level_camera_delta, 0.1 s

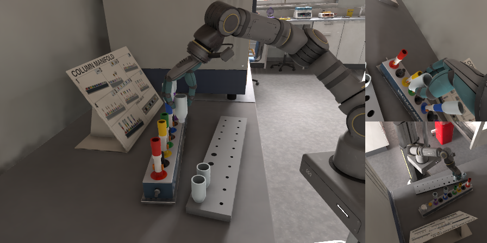R -14 227 565, 0 100 0, -99 0 -15, 25, tips 13 19 104, 20 58 106, 5 56 105. Base. Camera 431, -2 44 90, 100 4 0

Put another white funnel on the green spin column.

R465478527500492500485t501512497i499493498m500494498 B500500500
